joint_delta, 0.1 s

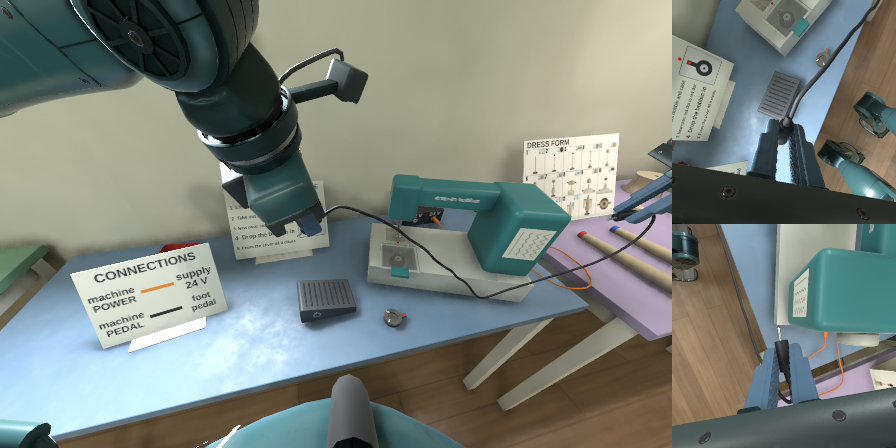R joints 100 76 -75 79 -78 103 -93, 452 -481 312, 18 25 -95, 96 15 22, 12. L joints 118 33 -76 126 102 -91 28, 340 50 359, 39 -18 -90, -87 -39 -30, 12. Torso joints 308. Base. Head 3 38. Camera 116 4 529, 79 4 -61, 5 -100 0

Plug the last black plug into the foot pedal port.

R450495489421501434447488 L468448493504470532445488 B500500500
